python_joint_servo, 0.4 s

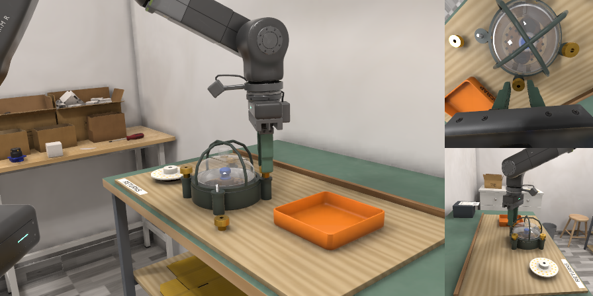R joints -20 48 70 0 62 -168, 628 136 81, 0 0 -100, -13 99 0, 31. Torso joints 413. Camera 615 -608 298, -9 97 -24, 100 8 -5
arm.servo_j([-0.347, 0.835, 1.228, 0.000, 1.077, -2.925])
arm.gripper.move(0.031)
torso.move(0.413)

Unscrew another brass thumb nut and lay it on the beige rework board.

arm.servo_j([-0.346, 0.826, 1.221, 0.000, 1.094, -2.523])
